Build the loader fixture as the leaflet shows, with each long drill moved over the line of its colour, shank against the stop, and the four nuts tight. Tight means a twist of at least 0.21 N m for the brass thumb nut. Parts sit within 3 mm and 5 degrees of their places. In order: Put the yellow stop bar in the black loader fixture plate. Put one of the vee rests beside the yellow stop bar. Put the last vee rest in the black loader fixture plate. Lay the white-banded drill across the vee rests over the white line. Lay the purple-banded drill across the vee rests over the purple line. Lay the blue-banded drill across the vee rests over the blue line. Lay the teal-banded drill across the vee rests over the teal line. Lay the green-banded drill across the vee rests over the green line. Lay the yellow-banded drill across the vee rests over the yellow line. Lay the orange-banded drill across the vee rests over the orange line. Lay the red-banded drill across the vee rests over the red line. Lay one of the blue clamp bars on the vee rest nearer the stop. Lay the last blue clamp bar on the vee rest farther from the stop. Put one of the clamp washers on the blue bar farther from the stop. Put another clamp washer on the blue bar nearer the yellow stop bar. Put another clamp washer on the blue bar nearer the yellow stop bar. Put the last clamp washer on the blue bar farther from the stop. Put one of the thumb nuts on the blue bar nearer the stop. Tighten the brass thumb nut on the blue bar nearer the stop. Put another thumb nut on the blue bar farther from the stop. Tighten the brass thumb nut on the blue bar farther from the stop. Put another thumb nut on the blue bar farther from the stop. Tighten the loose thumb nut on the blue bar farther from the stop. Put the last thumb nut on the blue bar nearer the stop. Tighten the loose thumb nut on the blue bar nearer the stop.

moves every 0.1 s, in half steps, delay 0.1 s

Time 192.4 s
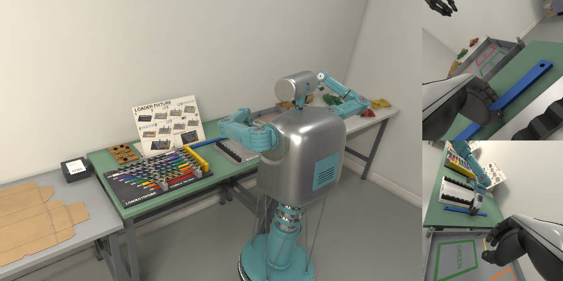C530 R650682701499600500402499518019t515530625i524563625m507564626e722659653 L582737680500600500418500443017t515469624i524437625m506437625e529682606

hold
Lt501484495
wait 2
L496478495
L488452489e474472494
L469428476e450458482
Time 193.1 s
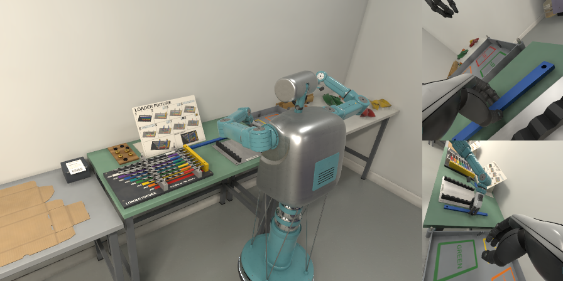C530 R651682701499600500402499518019t515530625i524563625m507564626e722659653 L582734680500600500418500443017t515469624i524438626m507437625e528681606

L452416462e434456470
L438412453e428458459
L434418448499500498500e431462454
L428432444e431470441
L421450436e432478434
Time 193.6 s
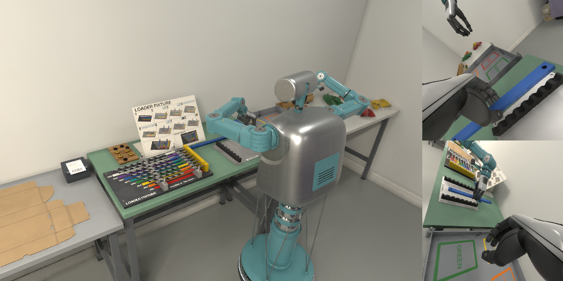C530 R650682701499600500402499518019t515530625i524563625m507564626e722659653 L568713669500600500418500443017t515469624i524438626m507437625e512671598

L411470431e434488427
L409488428e438500419
L409496428e445502415
L409500428
L406500428
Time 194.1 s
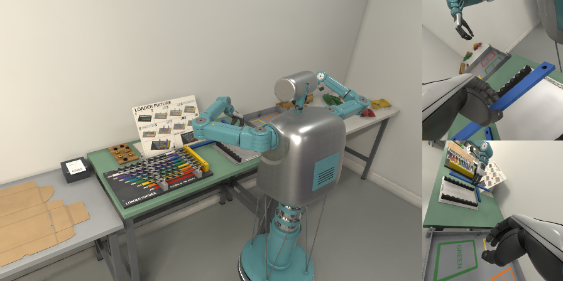C530 R650682701499600500402499518019t515530625i524563625m507564626e722659653 L545708651500600500418500443017t515469624i524438626m507437625e495668578

L407500427
L407500427t503484495i498509497
L409500428e479494412
L409500428e485492415
L409498428e490492418
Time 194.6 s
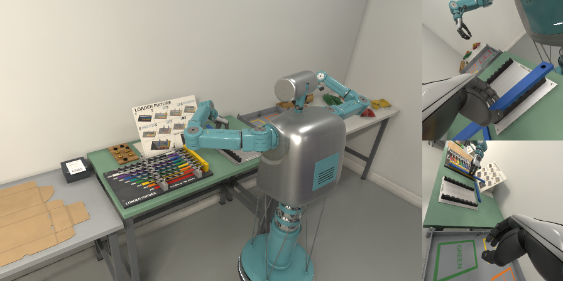C530 R650682701499600500402499518019t515530625i524563625m507564626e722659653 L521708632501600500418501443017t515469624i524438626m507437625e487669554

L409500428e496496425
L407500429e499494429
L409502428e502492438
L409504428e504492444
L410508430e505494454
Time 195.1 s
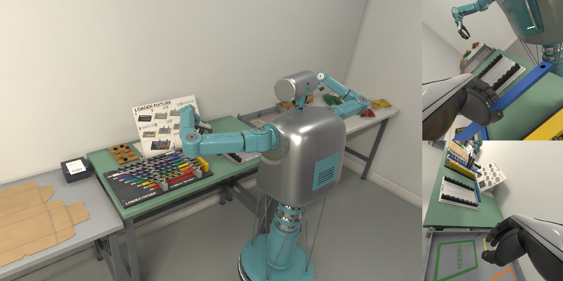C530 R650682701499600500402499518019t515530625i524563625m507564626e722659653 L497708614501600500418501443017t516469624i524438626m507437625e486667535

L413512433e506496461
L425516441
L438516450
L453512464
L469508476
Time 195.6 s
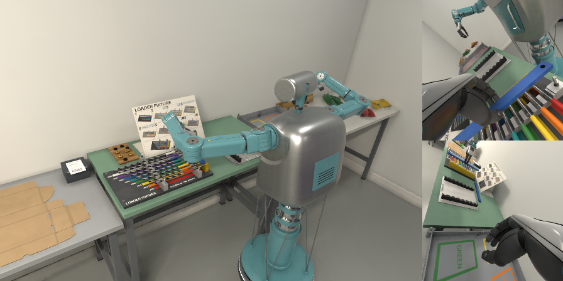C530 R650682701499600500402499518019t515530625i524563625m507564626e722659653 L478712598501600500418501443017t516469624i524438626m507437625e487667525

L484504487
hold
L500498500
hold
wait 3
L501504502500500497500
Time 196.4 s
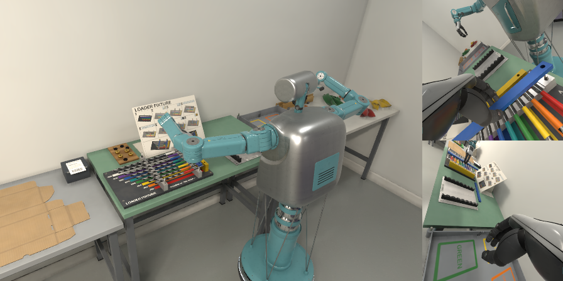C530 R650682701499600500402499518019t515530625i524563625m507564626e722659653 L475713596500600500418500443017t516469624i524438626m507437625e487667524

L501508502
L500512503499500496500
L500510503
L500508500
L500506500
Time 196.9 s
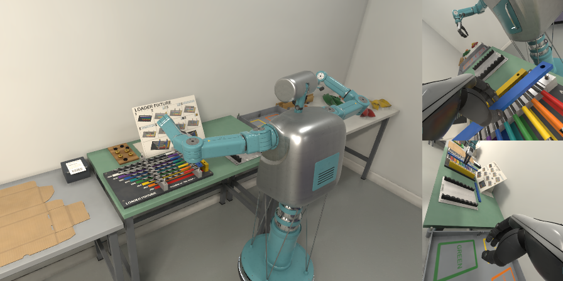C530 R650682701500600500402499518019t515530625i524563625m507564626e722659653 L475715596503600499418502443017t516469624i524438626m507437625e487668526

L500506500
L500504500
hold
hold
hold
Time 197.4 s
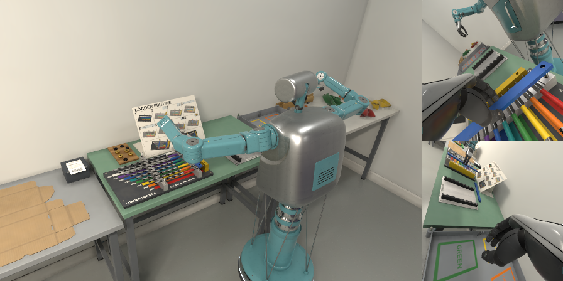C530 R650682701499600500402499518019t515530625i524563625m507564626e722659653 L475717596503600499418502443017t516469624i524438626m507437625e487668526

L500502500
L500506500
L500510500499502498500t501484495
L502510499
L502510499
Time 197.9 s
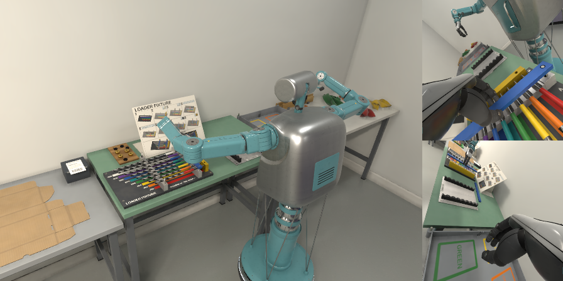C530 R650682701499600500402499518019t515530625i524563625m507564626e722659653 L475718596504600499417502444017t516469624i524438626m507437625e487669526

L500506500500498500500
L500504500
L498504501
L500504500500502500500
L500502500
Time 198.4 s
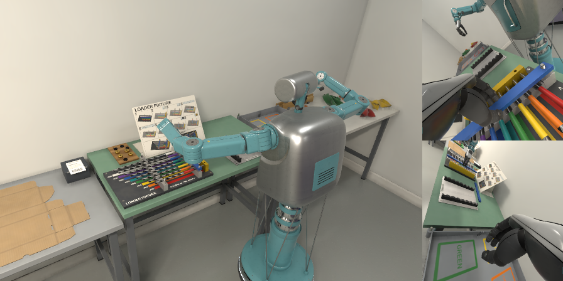C530 R650682701499600500402499518019t515530625i524563625m507564626e722659653 L475720596504600499418502443017t515469624i524438626m507437625e487669526

L502502499
L502502499
L502504499
L500506500
L500508500
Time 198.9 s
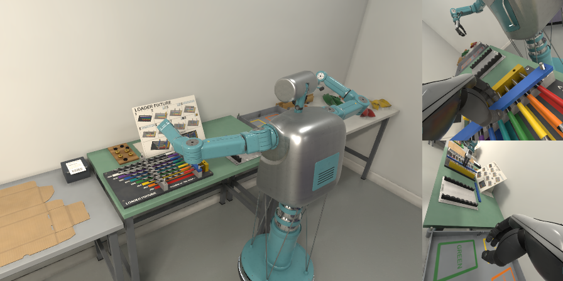C530 R650682701499600500402499518019t515530625i524563625m507564626e722659653 L475721596504600499417502444017t515469624i524438626m507438625e487670526

L500508500
L500510500
L500500500
hold
hold
L500500500
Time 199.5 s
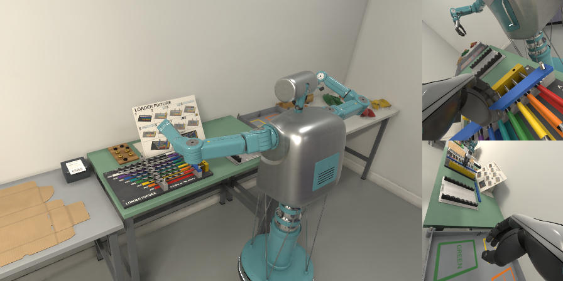C530 R650682701500600500402499518019t515530625i524563625m507564626e722659653 L475721596504600499417502444017t515470624i524438625m507438625e487670526

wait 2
Lm499506498
L500500503496498498500
L502500506492494497500
L501500507492496497500
L500502506496502498500
L498502504499506498500
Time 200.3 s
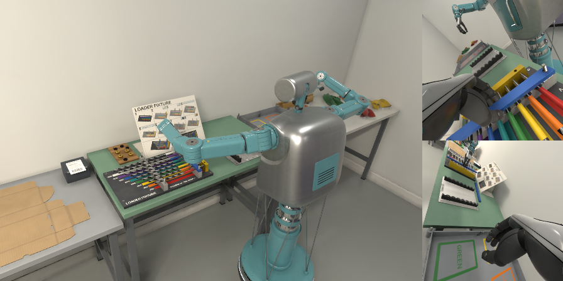C530 R650682701499600500402499518019t515530625i524563625m507564626e722659653 L475721596505600495419501442017t515470624i524438625m506438625e487670528

L498502501500508500500
L500504500500504500500
L502504499500498500500
L503504500500496500500
L503506503
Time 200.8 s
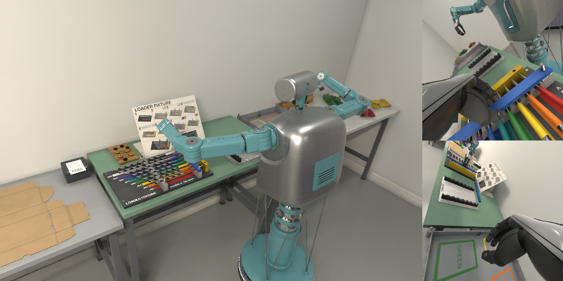C530 R651682701499600500402499518019t515530625i524563625m507564626e722659653 L475722596505600494417501444017t516470624i524438625m506438625e487670529

L501508504
L500510503
L501512502
hold
L498500501t500483495
L500500503
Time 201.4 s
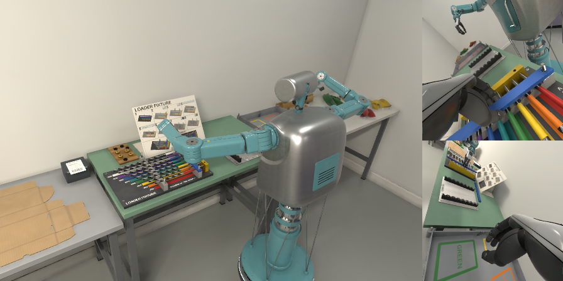C530 R651682701499600500402499518019t515530625i524563625m507564626e722659653 L475722596505600494418501443017t516470624i524438625m506438625e487670529

hold
hold
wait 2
L503502503499498498500
L502502506495496497500
L504502507492494497500
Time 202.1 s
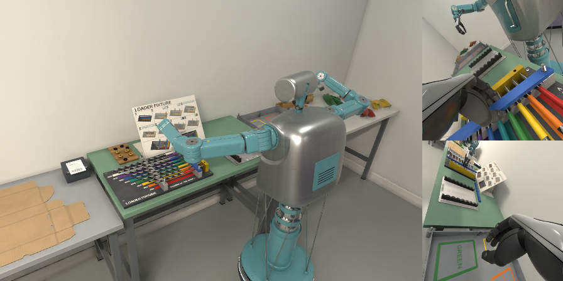C530 R651682701499600500402499518019t515530625i524563625m507564626e722659653 L475722596506600493418501443017t515470624i524438625m506438625e487670529

L502502509495500497500
L500504506497506497500
L498504504499510498500
L498506501500508500500t500483495m500504499
L503506500500500500500
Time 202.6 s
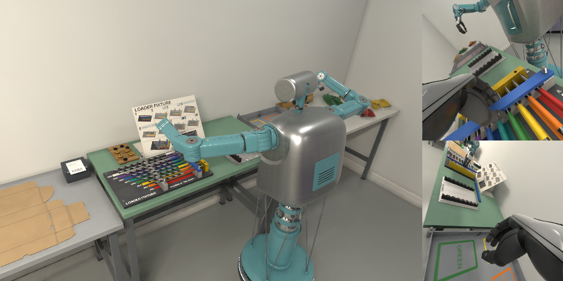C530 R651682701499600500402499518019t515530625i524563625m507564626e722659653 L475722597508599489417500444017t516471624i524439625m506439625e486671533

L503506500500496500500
L503508503500496500500
hold
L501510504
L501514504
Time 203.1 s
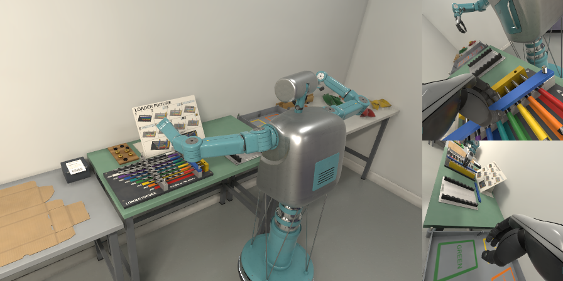C530 R651682701499600500402499518019t515530625i524563625m507564626e722659653 L475722597507599489418500443017t515471624i524439625m506438625e486671532

hold
hold
hold
L502510506497498497500
L504510507493492495500
L504510510493496495500
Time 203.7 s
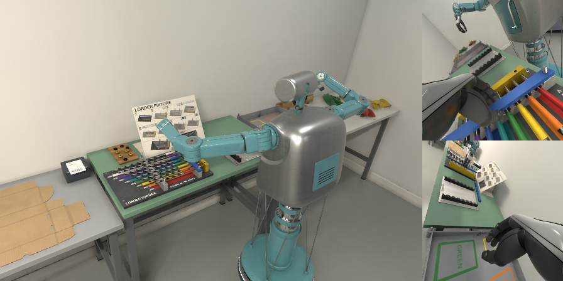C530 R651682701499600500402499518019t515530625i524563625m507564626e722659653 L475722597508599488418500442017t515471624i524439625m506439625e486671532

L499512508495504497500
L500512506499510498500
L498512501500512500500
L502510499t498482494
L504512499500498500500
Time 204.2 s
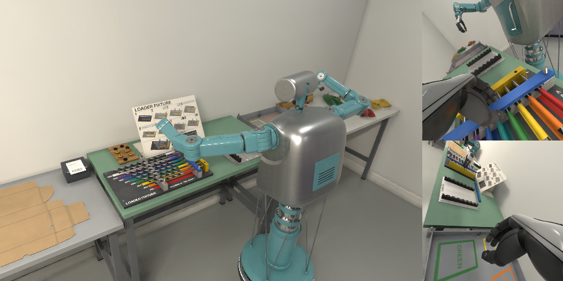C530 R651682701499600500402499518019t515530625i524563625m507564626e722659653 L475723597510598485417499445017t516471624i524439625m506439625e486672536

L506512500500494500500
L504512505
L502514506
L501518504500500497500
hold
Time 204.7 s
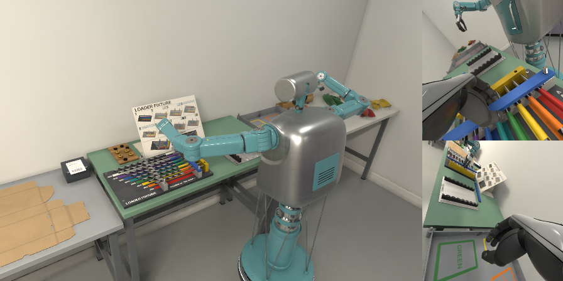C530 R651682701499600500402499518019t515530625i524563625m507564626e722659653 L475723597509598485418499443017t515471624i524440625m506439625e486672535

hold
L503512503497500500500
L504512505493494498500
L504514507490492495500
L501514507493500495500
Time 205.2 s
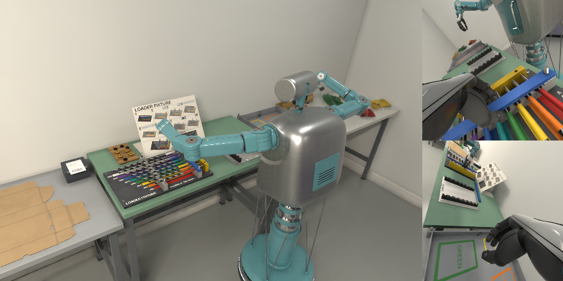C530 R651682701499600500402499518019t515530625i524563625m507564626e722659653 L475724597511598483419499441017t514472624i524440625m506439624e486672536

L498514507496508498500t503481495i499505498m500506498
L497516503500514500500
L499516498500512500500
L503516497500502500500
L506516498498494501500
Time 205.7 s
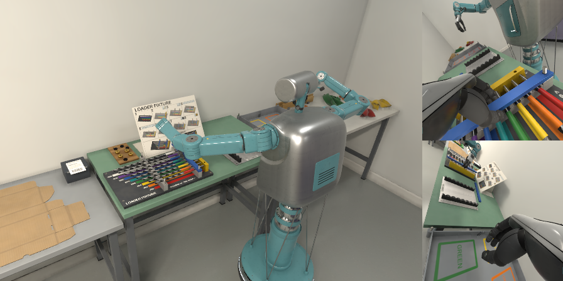C530 R651682701499600500402499518019t515530625i524563625m507564626e722659653 L475724597511597480416499446017t516471624i524439625m507440624e486673540

L506516500499494498500t499482495i499507498
L504518505499496498500
L501516504
L498518504t502481495i499505499m499502500
hold
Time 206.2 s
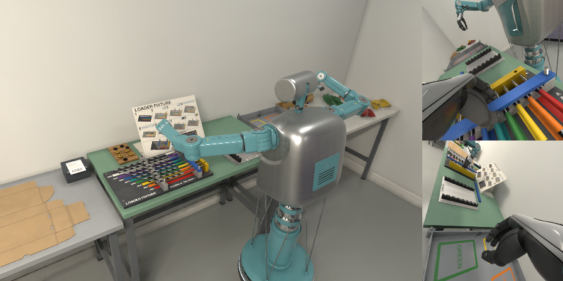C530 R651682701499600500402499518019t515530625i524563625m507564626e722659653 L475725597512597480418499443015t514472624i523441624m507442623e486673538

Lm499503499
L497502503500500500500
hold
L500502503
hold
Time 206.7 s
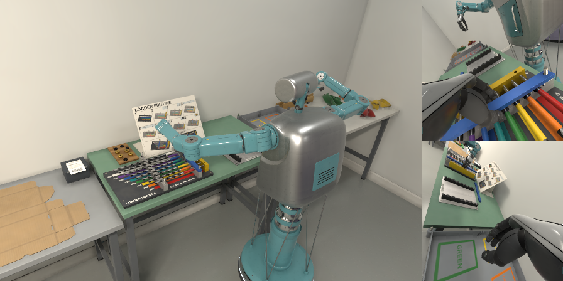C530 R651682701500600500402499518019t515530625i524563625m507564626e722659653 L475724597514597480418500443016t514471624i523440625m507441624e486673538

hold
hold
L501502504497496500500
L502502509492490497500
L502504511492492497500
L499504511496502498500
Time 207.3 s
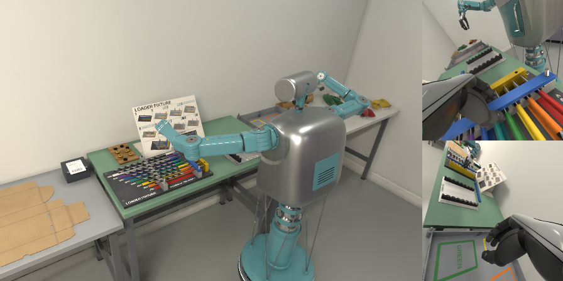C530 R651682701499600500402499518019t515530625i524563625m507564626e722659653 L475724597515596478420499440016t514471624i523440625m507441624e486673539

L497504508500512500500
L495506504500516500500
L497506500
L502506499500498500500
L506508500500492500500t501483495i499508498
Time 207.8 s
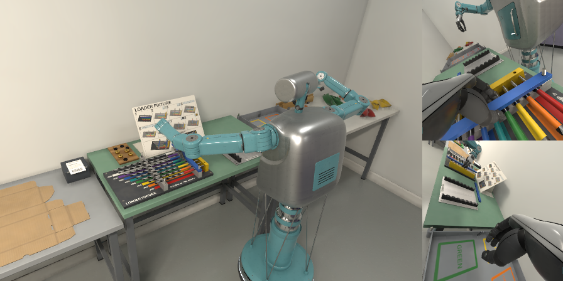C530 R651682701499600500402499518019t515530625i524563625m507564626e722659653 L475724597515596475416499446015t515471625i523439625m507441623e486674543

L504508505498494501500
L502510506
L500514506
hold
L498500501500500500500
